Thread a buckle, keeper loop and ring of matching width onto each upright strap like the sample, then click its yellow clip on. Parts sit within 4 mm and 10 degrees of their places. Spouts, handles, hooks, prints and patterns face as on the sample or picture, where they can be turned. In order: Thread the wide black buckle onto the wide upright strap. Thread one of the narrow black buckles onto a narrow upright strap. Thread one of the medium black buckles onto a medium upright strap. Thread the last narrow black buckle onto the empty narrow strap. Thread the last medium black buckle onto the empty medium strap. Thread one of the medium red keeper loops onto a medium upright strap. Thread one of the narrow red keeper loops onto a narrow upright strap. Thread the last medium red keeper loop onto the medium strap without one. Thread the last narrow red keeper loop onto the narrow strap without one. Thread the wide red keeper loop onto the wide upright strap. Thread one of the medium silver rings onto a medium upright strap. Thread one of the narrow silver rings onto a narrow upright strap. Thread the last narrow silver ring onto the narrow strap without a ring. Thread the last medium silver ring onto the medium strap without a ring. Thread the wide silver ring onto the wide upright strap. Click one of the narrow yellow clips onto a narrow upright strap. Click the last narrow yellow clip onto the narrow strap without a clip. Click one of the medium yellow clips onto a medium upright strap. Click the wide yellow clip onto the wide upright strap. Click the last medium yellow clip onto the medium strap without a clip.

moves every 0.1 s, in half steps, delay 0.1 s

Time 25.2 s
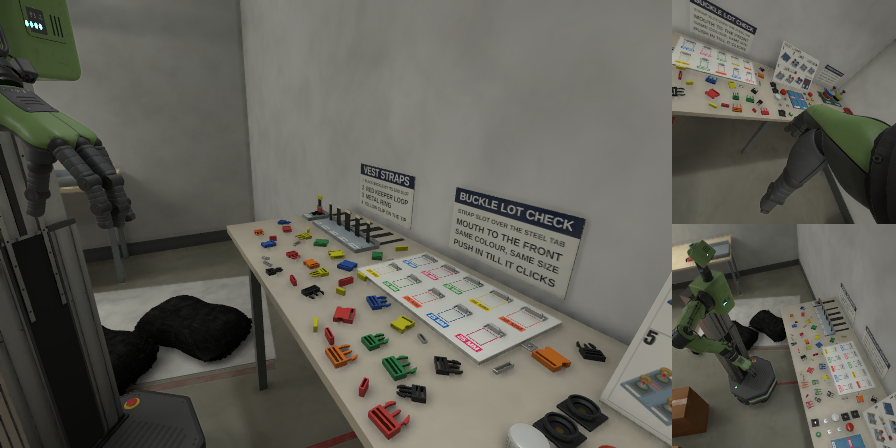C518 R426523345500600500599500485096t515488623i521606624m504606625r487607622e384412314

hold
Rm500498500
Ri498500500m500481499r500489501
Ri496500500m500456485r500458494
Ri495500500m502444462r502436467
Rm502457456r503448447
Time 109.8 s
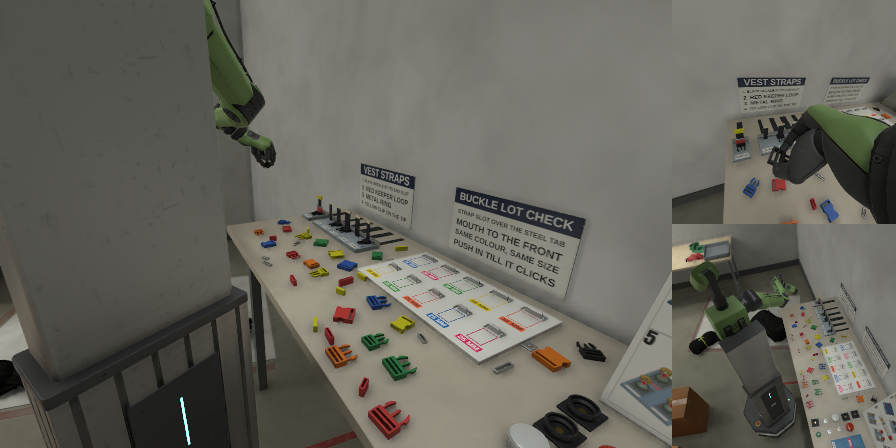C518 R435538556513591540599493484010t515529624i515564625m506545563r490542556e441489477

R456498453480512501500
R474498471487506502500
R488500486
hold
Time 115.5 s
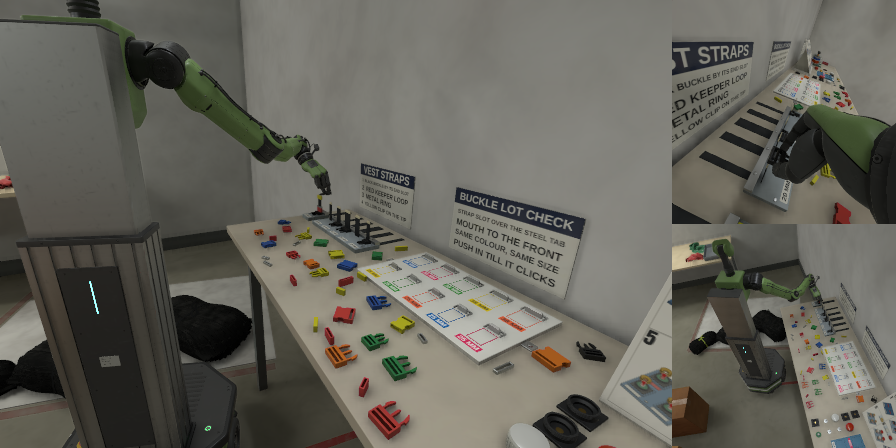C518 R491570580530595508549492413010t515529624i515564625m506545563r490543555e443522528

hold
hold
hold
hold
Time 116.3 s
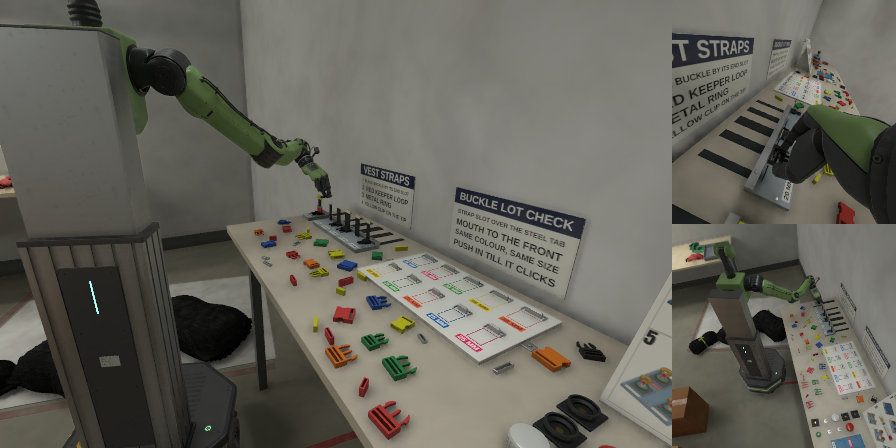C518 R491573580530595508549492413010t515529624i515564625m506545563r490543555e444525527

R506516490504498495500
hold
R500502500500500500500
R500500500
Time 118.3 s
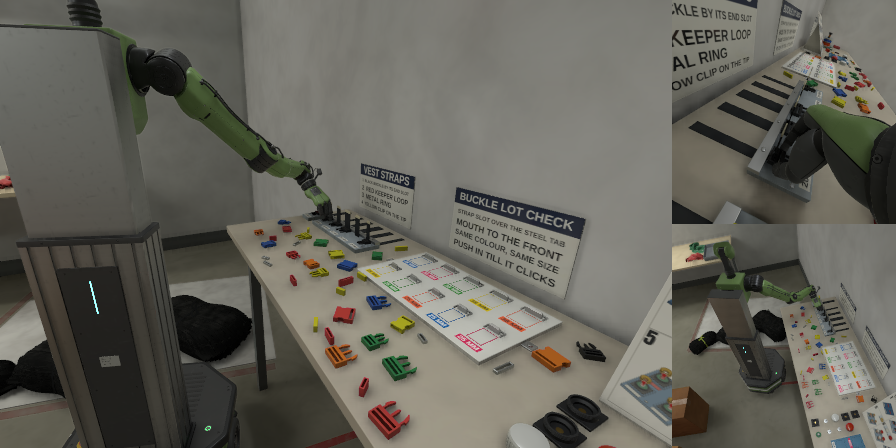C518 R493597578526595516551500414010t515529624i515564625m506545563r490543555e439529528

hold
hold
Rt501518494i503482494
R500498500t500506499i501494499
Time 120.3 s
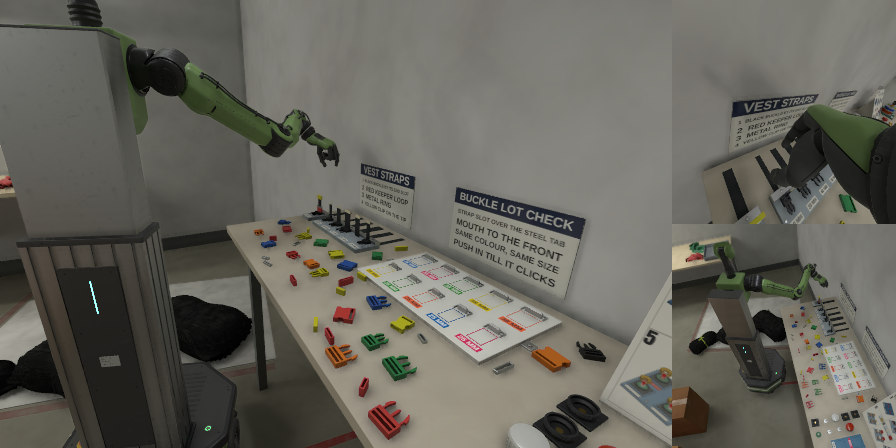C518 R495543602518597517592489463023t515521625i515573626m507544574r490540566e451516528

R500472563474442515500
R498474562475440513500
R497476555478444509500
R494480546483452506500
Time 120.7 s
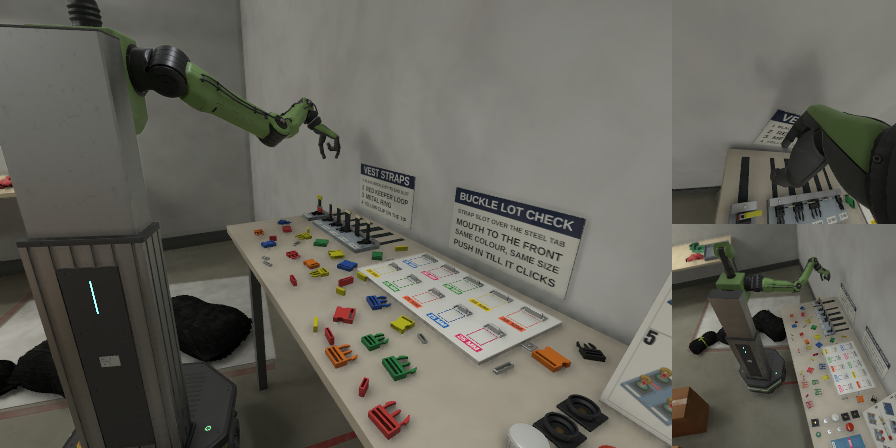C518 R494537614503600501600497507023t515521625i515573626m507544574r490540566e446509541

R495484534488464504500
R497488521494476501500
R498496510497488499500
hold
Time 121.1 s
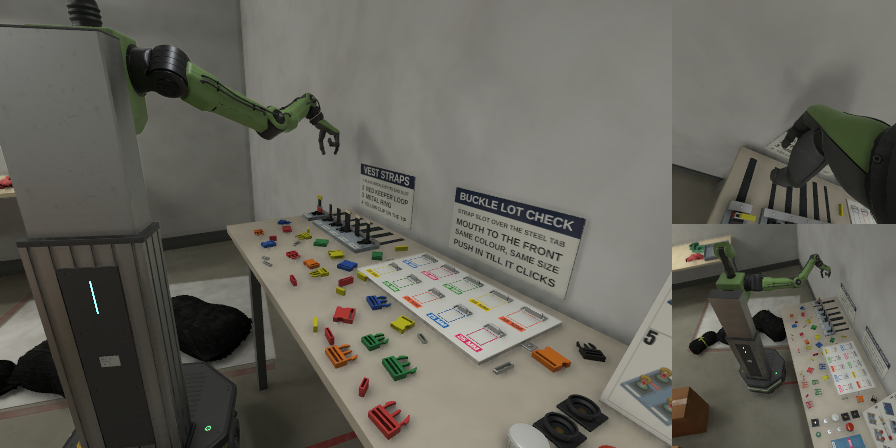C518 R493534620501600493595501531023t515521625i515573626m507544574r490540566e443504548

R498500501500498500500
hold
hold
hold
B496500502
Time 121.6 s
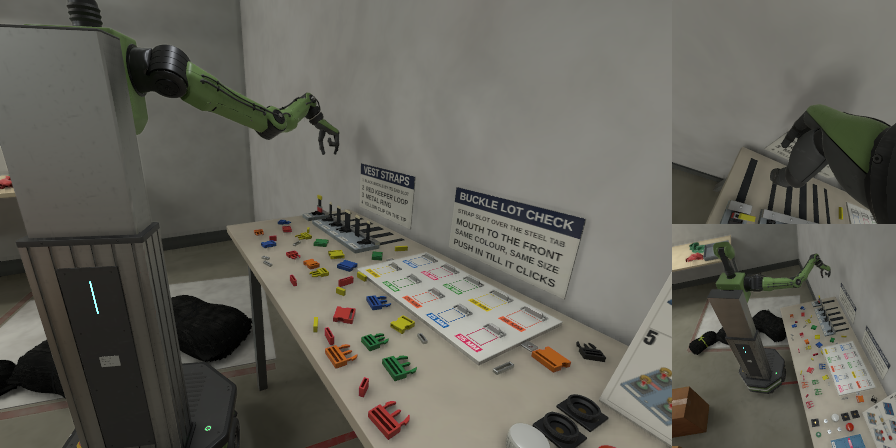C518 R493534621502600493595501532023t515521625i515573626m507544574r490540566e443503548

B490500507
B482500512
B475500516
B468499520
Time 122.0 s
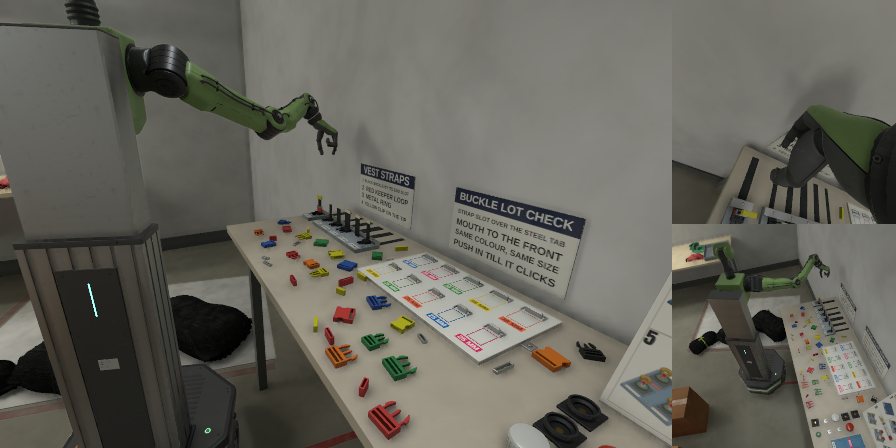C518 R490535620502600493594501534023t515521625i515573626m507544574r490540566e442503546

B462499525
B456499528
R499498498 B450499531
R499498498 B445498535
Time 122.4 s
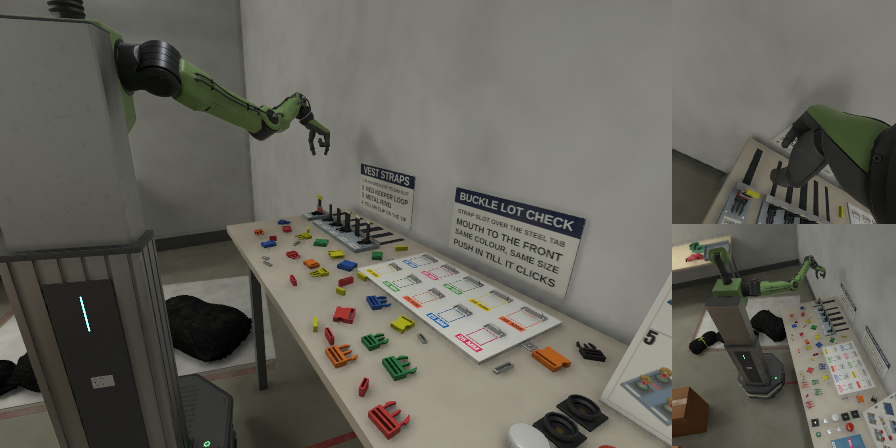C518 R482534614502600493591501541023t515521625i515573626m507544574r490540566e439503536

B441498539
B437498541
B434497543
B432497545
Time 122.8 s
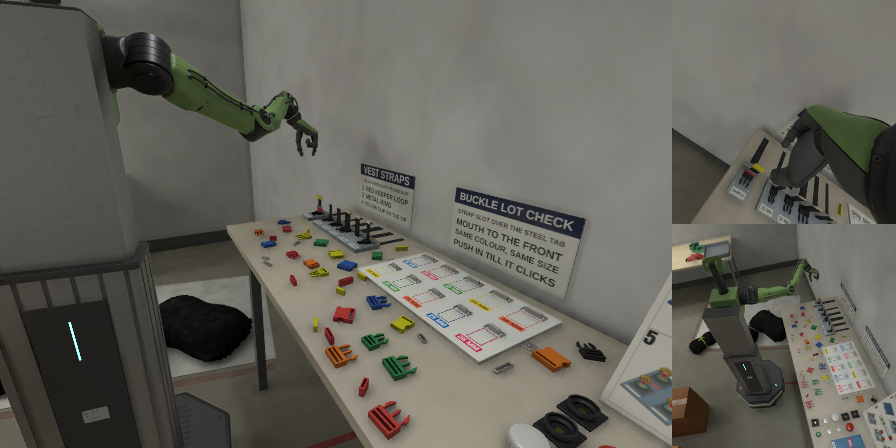C518 R469534603503600494586501551023t515521625i515573626m507544574r490540566e436503521

B431497545
R500500500 B430497545
B429497546
B430497545
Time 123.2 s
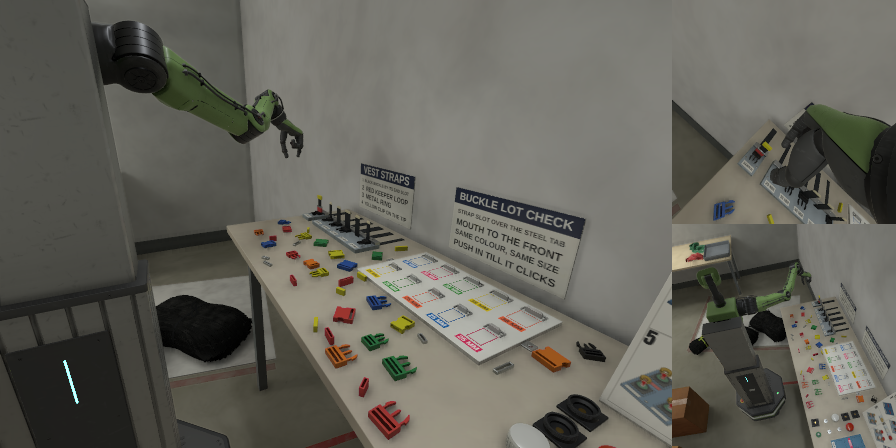C518 R455534588504600494578501563023t515521625i515573626m507544574r490540566e434504502

B432497545
B434497543
B436497541
B440498538
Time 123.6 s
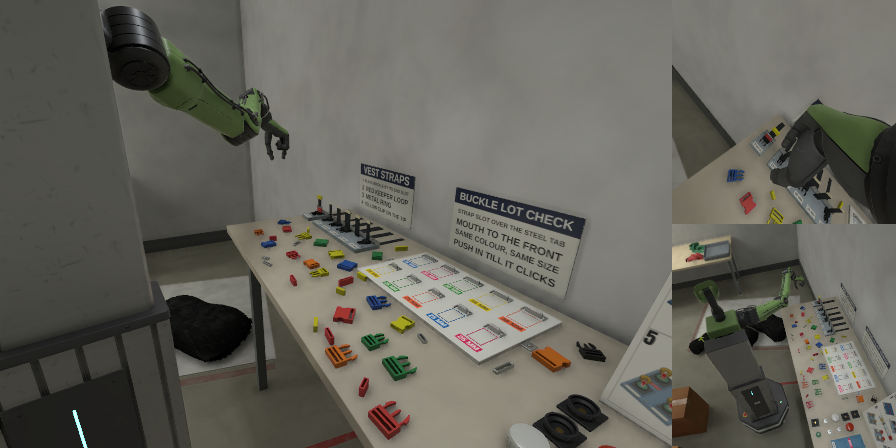C518 R443534571505600495568501573023t515521625i515573626m507544574r490540566e435504484

B445498535
B450498532
B455498529
R499502503 B461499524
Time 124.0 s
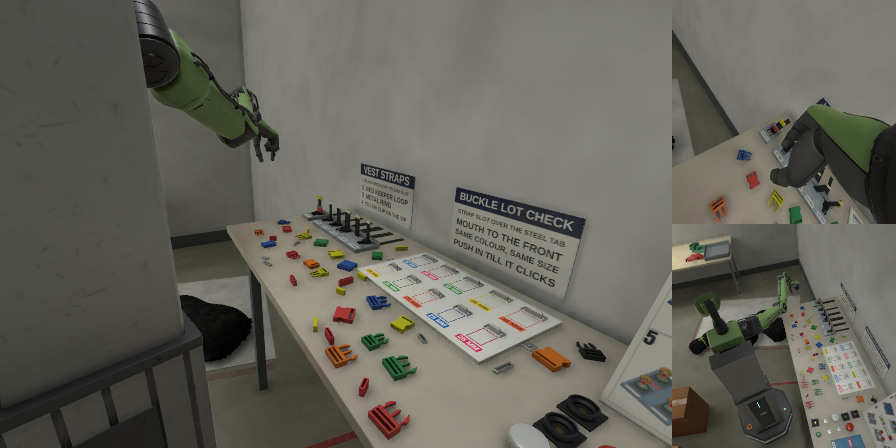C518 R436534557505600496559501581023t515521625i515573626m507544574r490540566e437504469

B468499520
B475499517
R499502503 B481499512
B488499507
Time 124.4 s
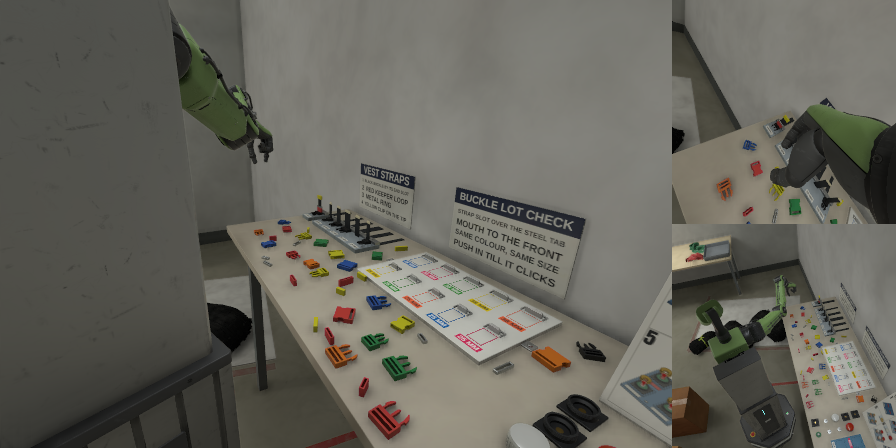C518 R433534548505600496554501584023t515521625i515573626m507544574r490540566e440503460

hold
B500499498
B500499491
B499499482
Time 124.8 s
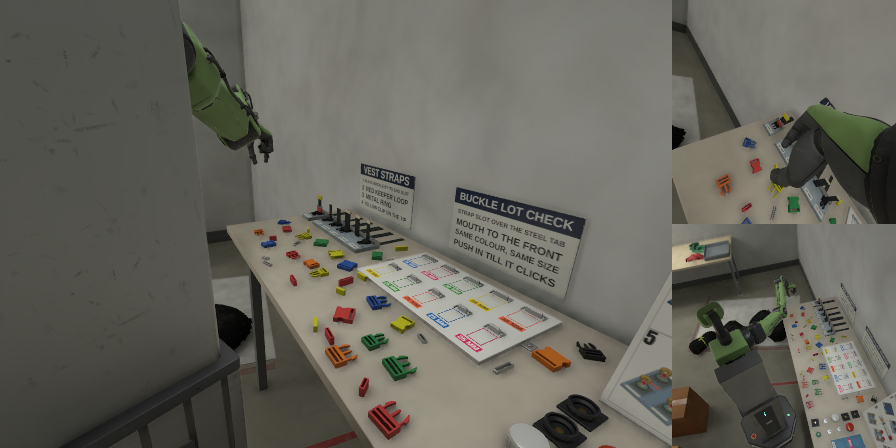C518 R435534546505600496553501585023t515521625i515573626m507544574r490540566e442503458

R503498496 B498499472
R505496497 B498499464
R504498500 B497499456
R501500502500502500500 B497499449
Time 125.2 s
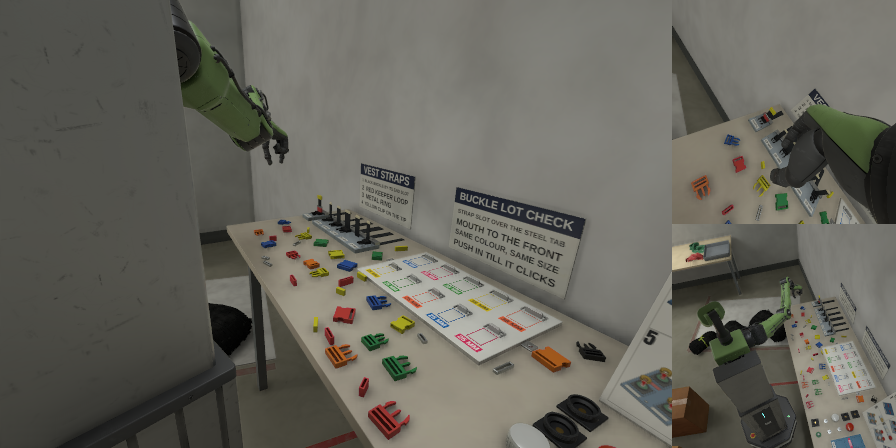C518 R451534544505600495560501580023t515521625i515573626m507544574r490540566e452503456

R500500500 B497499443
B496499438
B495499432
R501500497 B495500426
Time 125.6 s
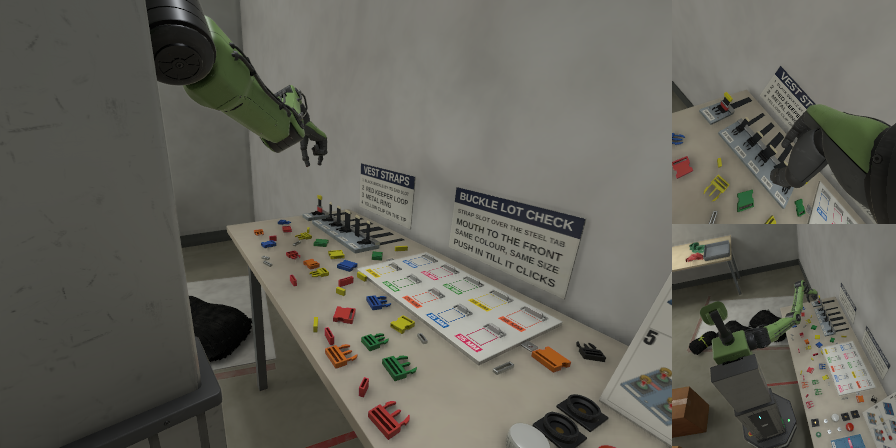C518 R487534535504600494573501568023t515521625i515573626m507544574r490540566e472503448

B495500422
B495500420
R500498500 B495500418
B495500417
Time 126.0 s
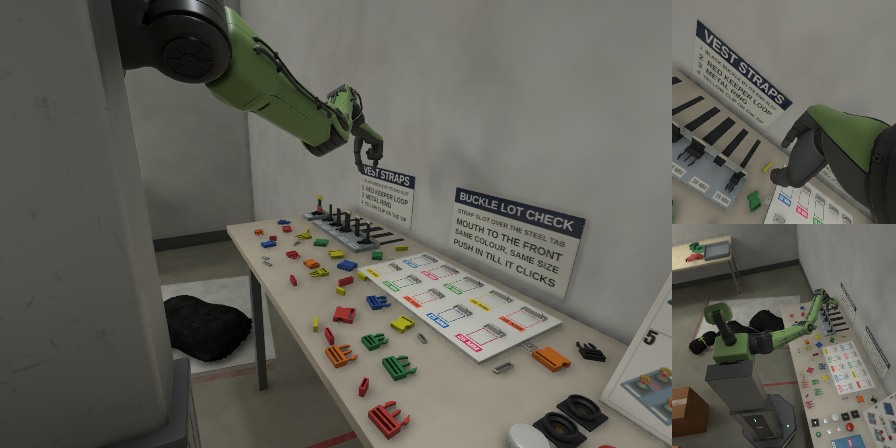C518 R532535513503600493587501550023t515521625i515573626m507544574r490540566e498503432

B495500417
B494500417
B494499419
B495499421
